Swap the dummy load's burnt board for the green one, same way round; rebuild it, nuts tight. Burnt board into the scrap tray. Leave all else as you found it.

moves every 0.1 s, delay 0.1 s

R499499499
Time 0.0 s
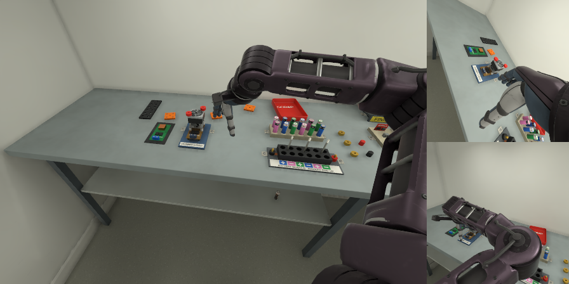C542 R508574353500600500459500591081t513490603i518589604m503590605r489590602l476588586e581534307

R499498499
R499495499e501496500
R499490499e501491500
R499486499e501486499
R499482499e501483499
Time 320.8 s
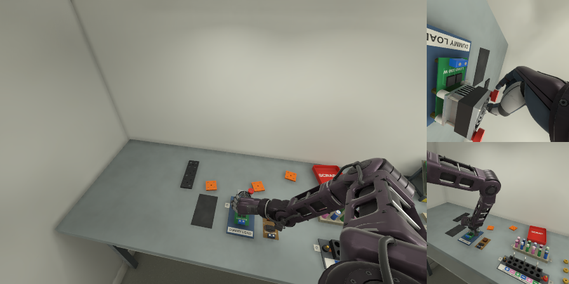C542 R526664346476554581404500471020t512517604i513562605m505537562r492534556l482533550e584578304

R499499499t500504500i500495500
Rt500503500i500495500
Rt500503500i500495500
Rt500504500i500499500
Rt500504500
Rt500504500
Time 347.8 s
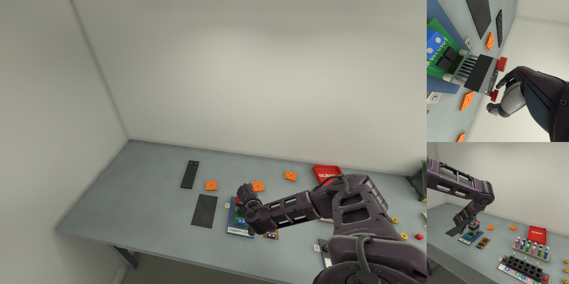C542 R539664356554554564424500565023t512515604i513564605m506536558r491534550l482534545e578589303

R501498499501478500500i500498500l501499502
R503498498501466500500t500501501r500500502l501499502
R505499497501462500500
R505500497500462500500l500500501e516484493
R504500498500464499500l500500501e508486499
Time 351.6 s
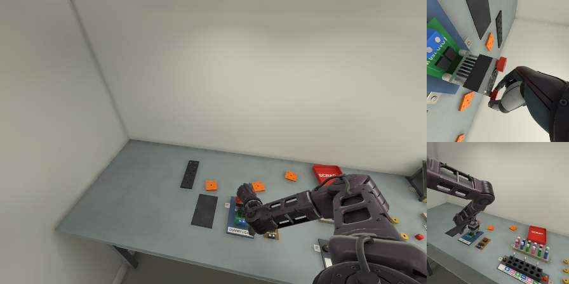C542 R539664356554554565423500564013t511522605i513557604m506538553r492535547l482535543e578589303

Rt501491499m500500505r500499503
Rt501495500i500502501r500499506l501498505
R500500499500498500500t501500500i500497500m500500505l500500503
R501500498500485500500
R503499498501470500500m500499504r500500503l500500501
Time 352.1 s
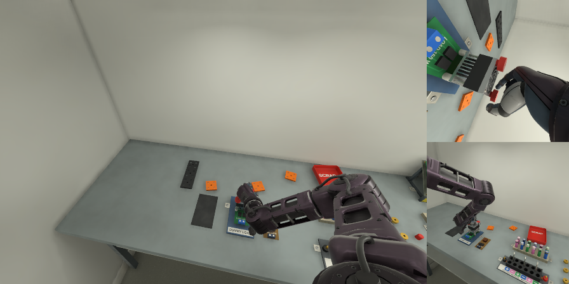C542 R539664356551554566421500561023t512515604i513563605m506538559r492534553l482534547e579589303

R504499497501463500500r500500502l500500501
R505499497500461500500e519482491
R504500497499464500500l500500501e511486496
R504501499499467499500l501499502e503489502
R504501499499476499500t500504500i500496500
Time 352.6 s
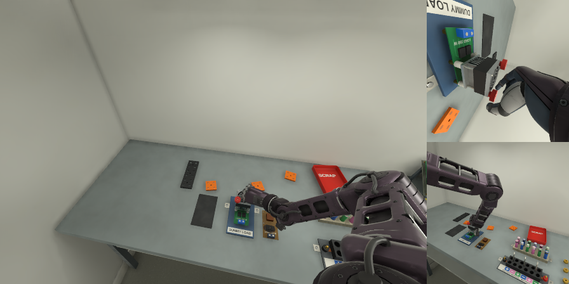C542 R539664356501553585400499502021t513516604i513562605m506537562r492534555l482534549e588581299

R501501499499488499500
Ri500496500
R498499498t500504500i500496500
Ri500496500
Rt500503500i500496500
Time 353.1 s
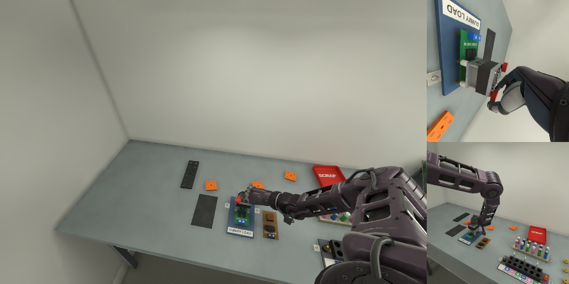C542 R540664356488554583401500486014t513521604i513557605m506537562r492534555l482533550e588579300

Rt500503500i499500500
Rt500509498i501490497l500500499
Rt502526490i504473488m500500498r500500498l500500498
Rt505539479i508461476m500500497
R499499499500505500500t506541476i508460473r500500497l500500498
R498499499501512500500m500500497l501500498
R497499499501517500500i508460474m500500497r500500498
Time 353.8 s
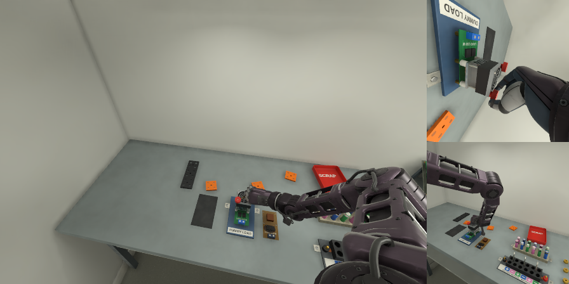C542 R540664355492554584400500491009t512524604i514554604m506537560r492533553l482533548e588579299

R497499499500519500500t508541475i508461475r500500498l501500498
R497499500500520500500m500500497r500500498l500500498
R496499503500520500500
R497499504500520500500t507539477m500500498r500500498l500500498
R497499504501520500500t507539476m500500498r500501498
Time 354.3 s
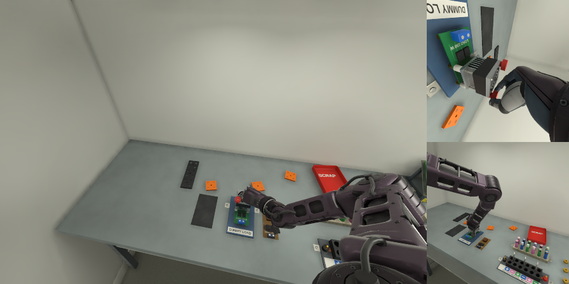C541 R539664355520555581403500524007t512526603i514553604m506537555r492533550l482533545e587583299

R498499504501520499500e487508508
R499499505501520499500
R499499505500521499500t510540475i508463477m500501498r499501499l500501499
R499499505500521500500
R500499504501516500500
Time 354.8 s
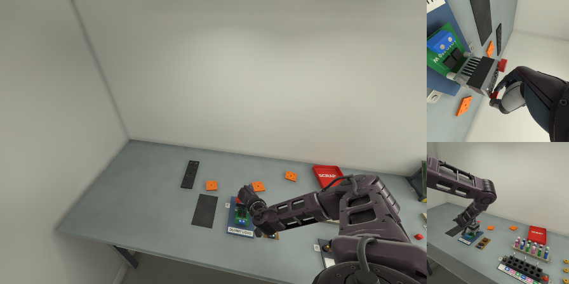C541 R539664355547555569417500556007t511525604i514552603m506538553r492534548l482533544e582588302

hold
R502499503501503499500i508464478r500501499l500501499
hold
Rt504531482i507466480l500501500
Rt501516493i503482493
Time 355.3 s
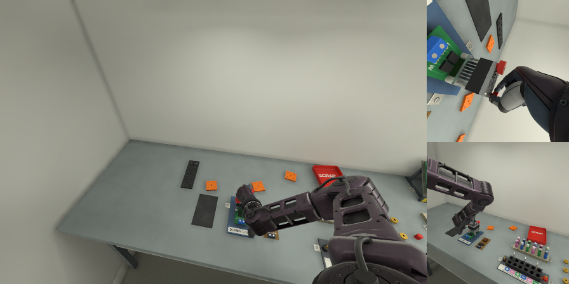C541 R538664355554555564423501564003t516530602i514552604m506538552r491536547l482535543e579590303

Rt500499500i500500499r500499501l500499501
Rt500498500i500503500l500499500
Rt499496500i499504500
Rt498490501i499507501m500499503r500500502l500500501
Rt497488501i499509501m500498506r500498503l500500503
Rt496487502i499510501m500499507r500499505l501499503
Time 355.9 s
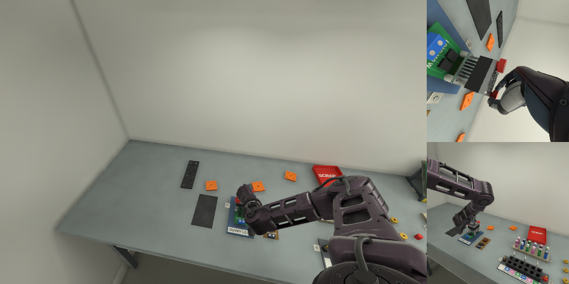C541 R539664356555554564424501565013t515523603i513559604m506537554r492534549l481534544e579590303

Rt498495501i500503501m500499506r500500503l501499505
R499498499501490500500t499500501i500498501m499500504r500500502
R501498498501475501500i500496500m499500503r500500502
R504499498500465501500
R505500497500461500500r500500502l500500501e521481491
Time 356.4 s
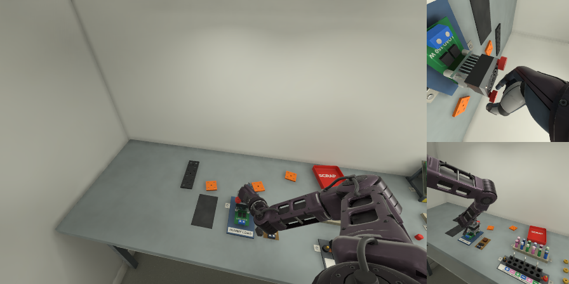C542 R539664356538554575411499545021t513516604i513563605m505536561r492533553l482533549e582587301

R505500497500463500500e514484495
R504500498500466499500e507488499
R504501499499471499500t500505500i500495500e501491503
R502501499499483499500
Rt500505500
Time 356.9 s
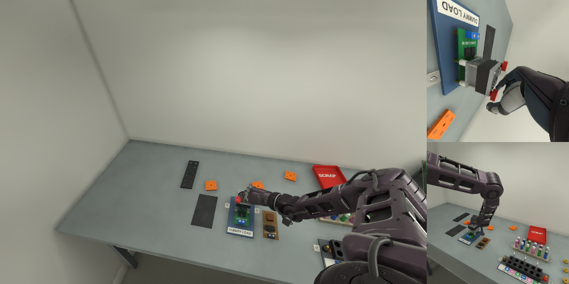C542 R540664356490554584401500488018t513518605i513560605m505536562r492533555l482533550e588580299

R498499499500499500500t500505500i500495500
Rt500504500i500495500
Rt500504500i500495500
Rt500503499
Rt502521492i504479492m500500499r500501499l500500499
Rt504536482i507465481m500500497r500500498l500500498
Rt506542474i508459472l501500498
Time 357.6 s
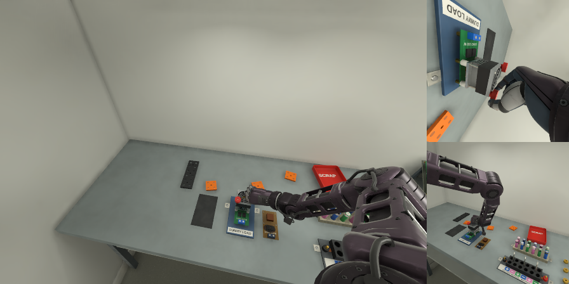C542 R540664356488554583401500486008t513525604i514555606m505536561r492534554l482533549e588579300

R499500499500502500500r500500498l501500498
R498499499500509500500t506542474i508459472m500500497r500500498l501501498
R496499499500516500500i509459472r500500498
R495499499500519500500t507540475i509458472r500500498l500500498
R496499499500519500500t508541474m500500497r500500498l500500498
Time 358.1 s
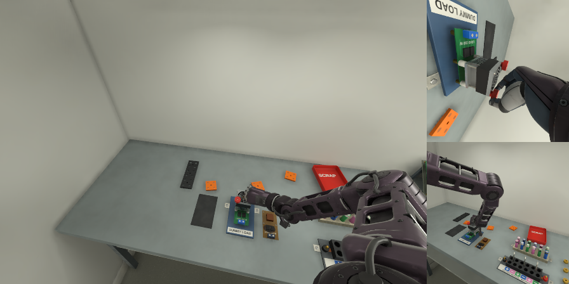C542 R539664356501554584400499502007t512526604i513554605m505536557r492534551l483534546e588580299

R496498500501519500500i509460474r500500498
R497498500501520499500
R497498500500520499500t509543473m500501498r500501498l500501498
R497499500500520500500
R497499500500520500500e487508508
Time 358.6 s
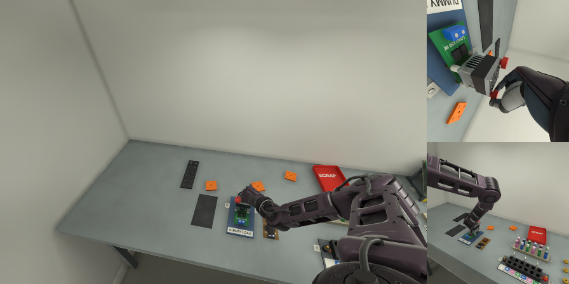C542 R539664356529554579406500535008t511525604i513554604m505537554r492534549l482534544e586584299

R497499500500520499500
R497498500500521499500t511542473i509460475r500501499
R497498500500518499500
R498499500500511499500
hold
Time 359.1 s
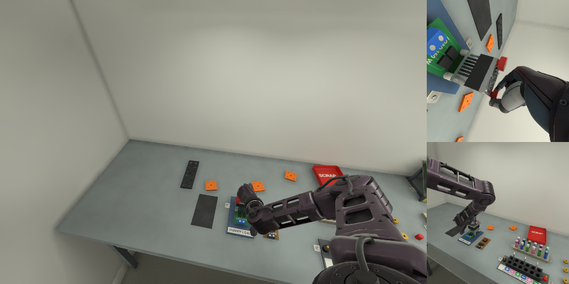C542 R539664356553554565422500563008t511525604i513554604m505537553r492535547l482535543e579589302

hold
Rt507531486i505472487
Rt502508498i501493498
Rt500499500i500502500
Rt500497499i500504500
Rt501493499i500508501m500500501r500500501l500500501
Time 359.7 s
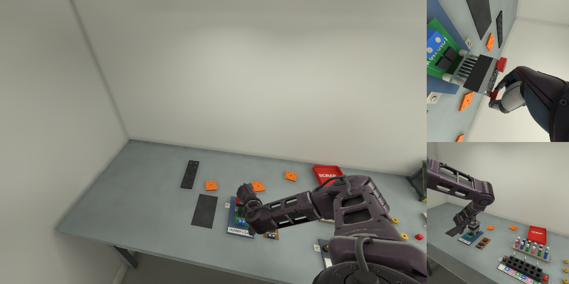C542 R539664356554554564423500564012t510522605i514555604m505537553r492535547l482535543e579590303

Rt501491499i499510501m500499505r500499503l500500502
Rt502493500i499509501m500500505l500499502
Rt501498501i499502501m500500505r500499506l500498505
R499499499501496500500i500497500m500500505
R501499498501481501500t501502500i500496500l500500503
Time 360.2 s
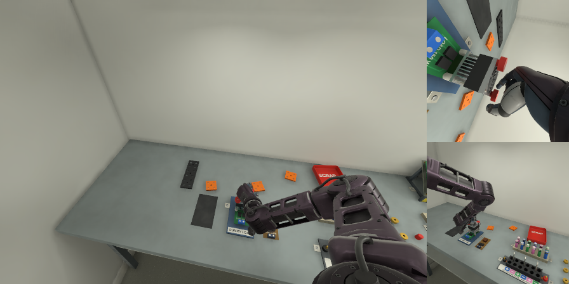C542 R539664356554554564423500564024t512514604i512565605m505537558r492534552l482533547e578590303

R503499498500468501500m500500503l500500501
R505499497500462500500r500500502l501500502
R505499497500462500500e517483492
R505500497500464499500e509485499
R504501498500467499500t500502500i500497500e502490503
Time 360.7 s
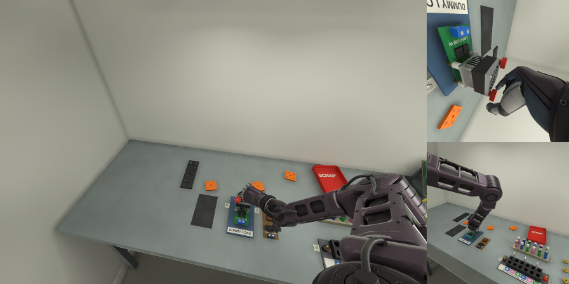C542 R539664356509553584401499512021t513516604i513562605m505537562r492534555l482533550e587583299

R502502499499478499500t500504500i500495500
hold
Rt500504500i500495500
Rt500503500i500495500
R499499499t500503500i500495500
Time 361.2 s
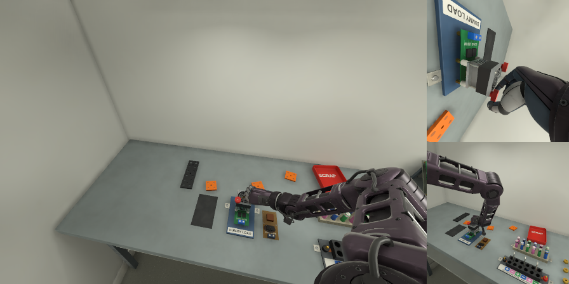C542 R540664356488554583401500486014t513520604i513557605m505537562r492534556l483533550e588580299

Rt500503501i499500500
Rt500502500i500495499
Rt502520493i504477491m500500499r500500498l500500498
Rt504535483i508463480m500500497
Rt506541475i509458471r500500497
R499499499500506500500i508459472m500500497l501500498
R498498499500514500500t507541475i509459472m500500497r500500498
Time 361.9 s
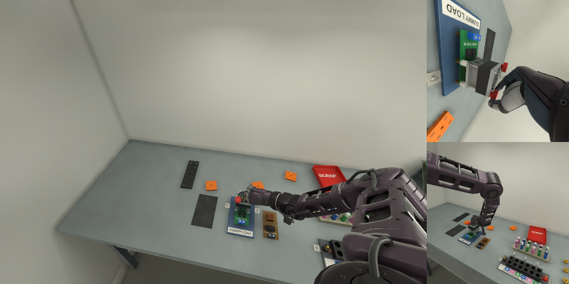C542 R540664356489554583401500487009t512524604i513554605m505537559r492534553l482533548e588580299

R497498499500518500500r499500498l501500498
R496499499500519500500m500500497r499500498l500500498
R495499496500519500500t506538477r500500498l500500498
R495498495500520499500
R495498496500520499500m500500498r500500498l500500498
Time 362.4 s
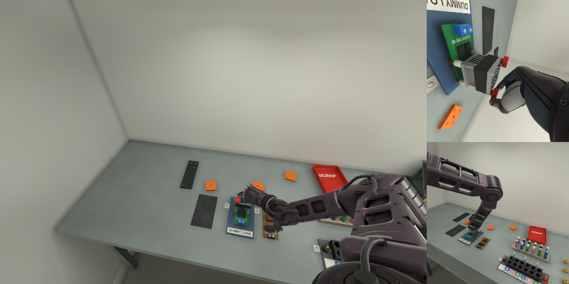C542 R539664356516554582402499519007t511526603i513554604m505537556r492534551l483533546e588582298

R495499496500520500500
R495498497501520500500t508540476i509459474m500500498r500501498e488507508
R496499498500520499500
R496499499500519499500
R497498499500519500500t510540475m500501499r499501499l500501499
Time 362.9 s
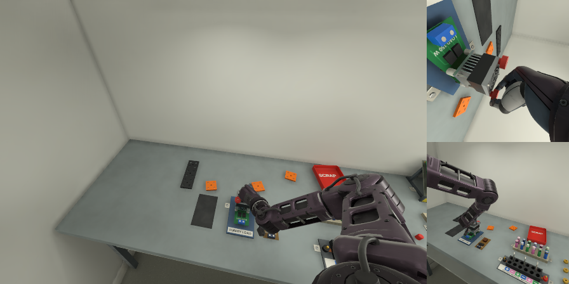C542 R539664356544554572415500552008t510525604i513554604m505537553r492534548l482533544e583587301

R497499499500514500500
R498499498500507499500
Rt512541474i509461475r500501499l500501500
hold
Rt511539479i507465481l500501500
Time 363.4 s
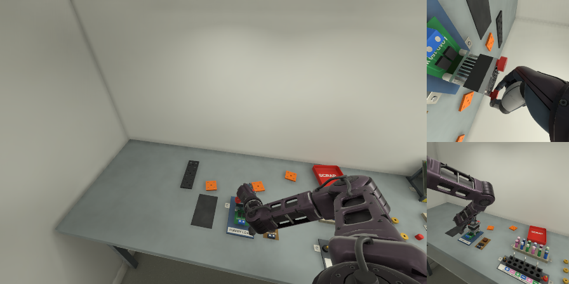C542 R539664356554555564423500564008t509525604i513553604m505538552r491535547l482534543e579590302

Rt504517495i502484495
Rt500499500i500501500r500499500l500499500
Rt500498499i500503500
Rt500497499i500505500
Rt502490499i500511501m500499504r500500501l501499503
Rt503491500i500513501m500498506r500499505
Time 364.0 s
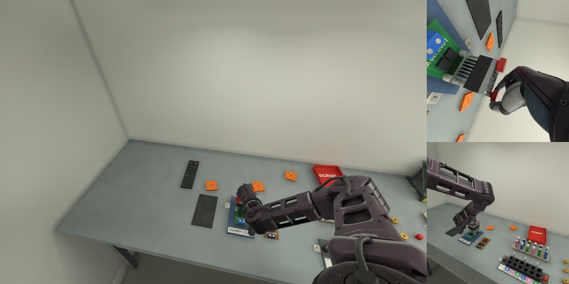C542 R539664356554554564423500564013t509521604i513556604m505538552r492535547l481534543e579590303

Rt503495501i500510501m500498506r500499504l500501504
Ri500500501m500500505l500500504
Rm500501504r500500502
Rt501501500m500501503l501499503
Rm500500502r500500502
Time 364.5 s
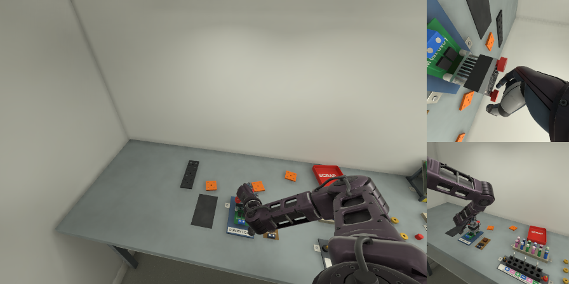C542 R539664356554554564424500565024t512514604i513565606m505536560r492534552l482533548e579590303

Rr500500502
R500498500
R500490499r500500502
R500481499500501501500
R506478495494509507500
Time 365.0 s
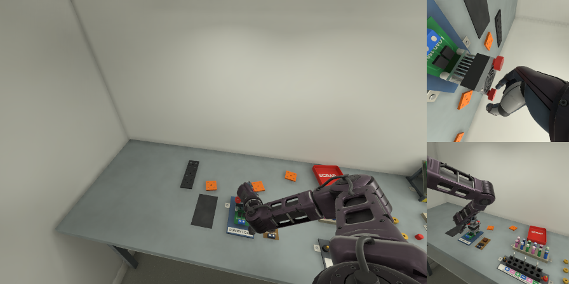C542 R539661356555555564424500565023t512515604i513564606m505536562r492534555l482533550e579589302

R515481490486519516500
R521488487482525522500
R524492486482528526500
R524495485487529528500
R523498485492529529500
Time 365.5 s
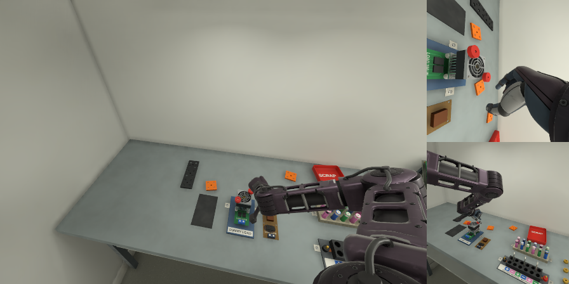C542 R549655349547585525455499589023t512515604i513564606m505536562r492534555l482533550e589578299

R523500485497529529500
R523500485502530528500
R519501486504526524500
R515501488505521519500
R508500493504513511500
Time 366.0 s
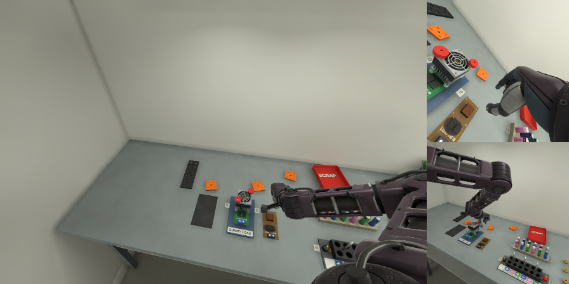C542 R559656341507599510507490599023t512515604i513564606m505536562r492534555l482533550e599570290

hold
hold
R499500500
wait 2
R500501500
hold
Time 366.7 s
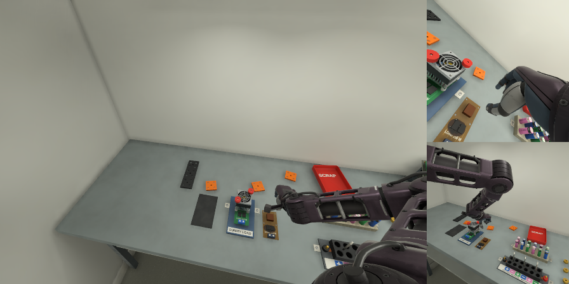C542 R561656340502599512516488598023t512515604i513564606m505536562r492534555l482533550e600569288

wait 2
Ri500501500
Rt500496501i500506501m500500507
Rt500487502i503515501m499506524
Rt500479500i504520499m499528539
Rt500479498i505519498m500549536
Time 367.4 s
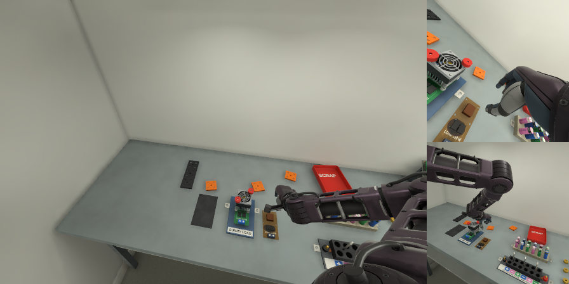C542 R561656340502599512516488598030t512510605i513570607m505536570r492534555l482533550e600569288

Ri505512497m501547520
Ri503506499m501528504
Rm501513499
hold
R499504499t500509501i500486501m500489500
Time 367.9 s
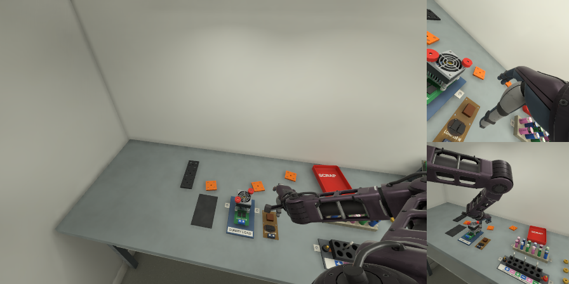C542 R561656340502599512516488598081t512490603i520589604m505587605r492534555l482533550e600569288

R498515499t500511501i500485501m500487500
R498528499t500515501i500487500m500488500e490518508
R498541500t500512500i500489500m500488500e485525511
R498546500t500512500i500488500m500488500
R499540499t500511500i500495500m500488500
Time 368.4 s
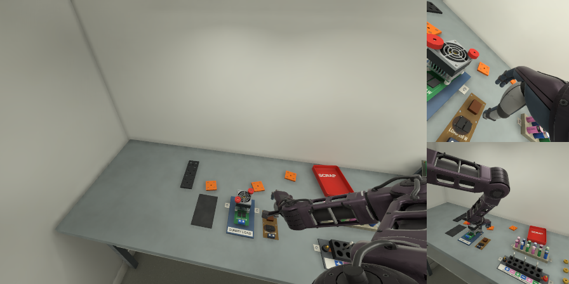C542 R560668340502599512516488598057t512504605i520573605m505575605r492534555l482533550e596576291

R499528499t500505500i500495500m500495500
R499514499t500503500m500497500
R499505499i500498500
Rt501514498i500493499m500492498r500500499l500500499
R499500500t500503500i500498500m500498500r499500500l500500499
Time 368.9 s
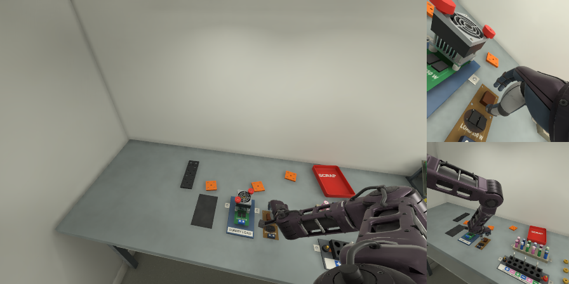C542 R560681340502599512516488598038t512513605i520564605m505564605r492534555l482533550e591586293

Rt501500500i501500500m500501500r500500501l500500501
Rt500495500i500503500m500504501r500500501l500500501
Rt500497500
hold
hold
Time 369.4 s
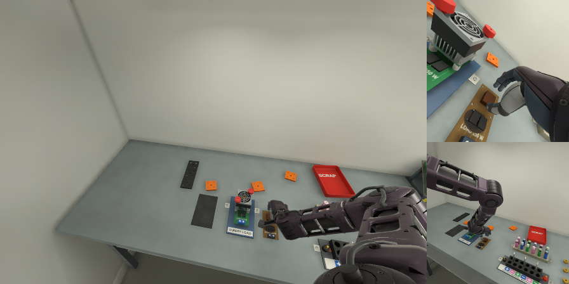C542 R560681340502599512516488598035t513516604i520563605m505563605r492534556l482533550e591586293

R500509500
R500517499
R499514499
R499506500
R499501500500501500500
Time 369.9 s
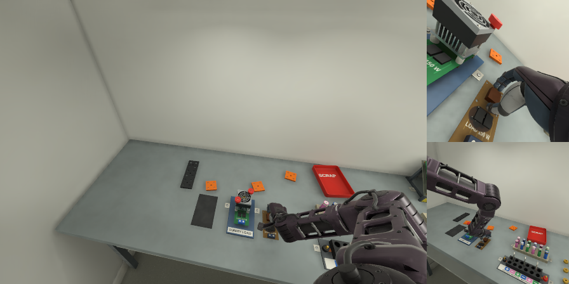C542 R560686340502599512516488598035t513516604i520563605m505563605r492534556l482533550e589589293

hold
hold
Rt500505500i500496500m500495500
hold
Ri500496500m500495500
Rt500504500i500496500m500495500
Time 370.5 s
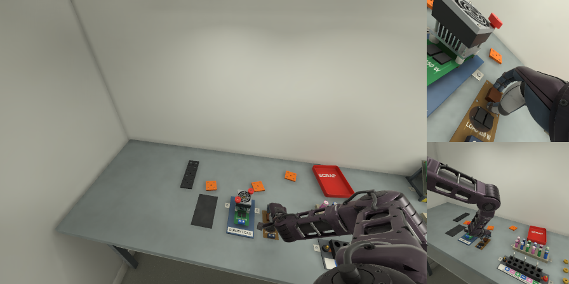C542 R560686340502599512517488598029t513519604i520561605m505560605r492534556l482533550e589590293

Rt500499500i500496500m500499500
hold
Rt500506499i500499500m500497499r500500499l500500499
Rt501514497i500497499m500493498r500500497l500500498
Rt502520495i499494499m500491497l501500498
Rt502518495i499493498l501500498
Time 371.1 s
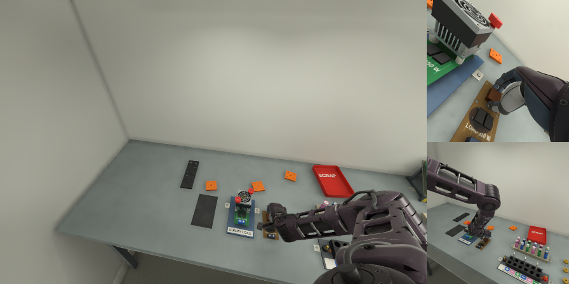C542 R560686340502599512517488598025t513520604i520558605m505558605r492534555l482533550e589590293

Ri499492498m499490496r500500498l501501498
Rr500500498
Rt501517495r500500498l500500498
R499498499r500500498l500500498
R499488499
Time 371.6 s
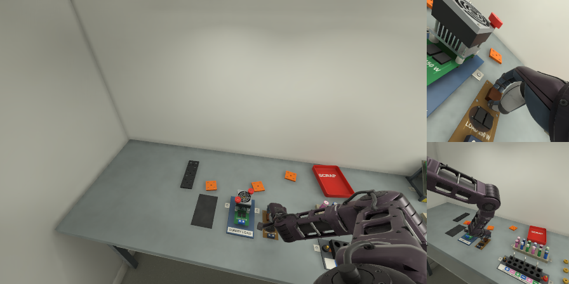C542 R560686340502599512517488598023t513522604i520558605m505557605r492534552l482534547e589590293

R500475500m500490497r500500498l500500498
R500462500
R499452499
R499445500r500501498l500501499
R500445502500499500500
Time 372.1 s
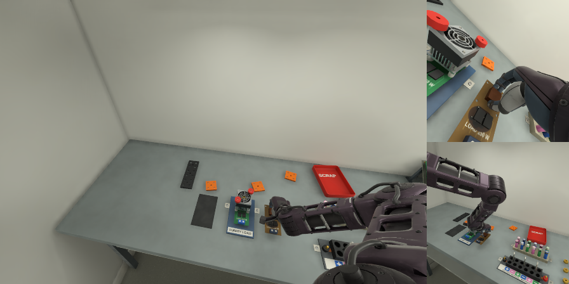C542 R560671340502599512517488598023t513521604i520557605m506557605r492533549l482533544e595579291

R503449512
R506454524500498500500
R509464537500498500500
R511473545500497500500r500501499l500501499
R512478548500497500500
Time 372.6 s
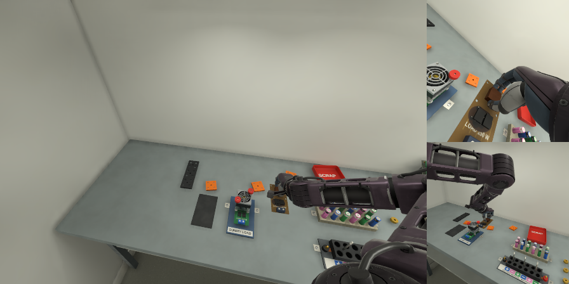C541 R563647350502599512515488598023t513521604i520557605m506557605r492534548l482534544e601565288

R513478550500497500500
R513479549500497500500
R513479548500497500500e487503519
R513479548500497499500
R513479549501497499500
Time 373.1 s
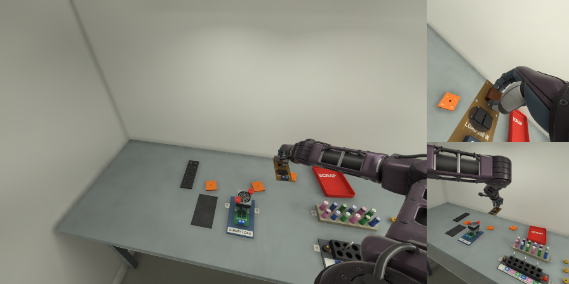C542 R570636376501599511509489599023t513521604i520557605m506557605r492535547l482535543e597566293

R512481547
R511482543500498499500
R509485535500498499500
R506489524
R503494512500499499500
